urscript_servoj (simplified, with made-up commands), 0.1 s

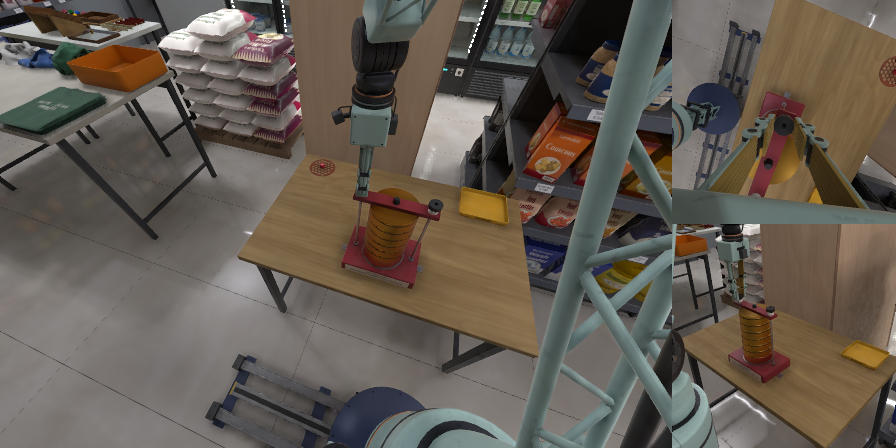R joints -32 25 115 0 40 -70, 580 343 357, 0 0 -100, 98 21 0, 37. Torso joints 166. Base. Camera 51 235 854, 58 21 -79, 34 -94 0
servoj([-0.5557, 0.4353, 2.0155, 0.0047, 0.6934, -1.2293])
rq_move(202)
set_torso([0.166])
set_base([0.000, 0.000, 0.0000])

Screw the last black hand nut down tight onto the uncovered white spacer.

servoj([-0.5554, 0.4332, 2.0167, 0.0065, 0.6932, -0.8547])
rq_move(204)
set_base([0.000, 0.000, 0.0003])
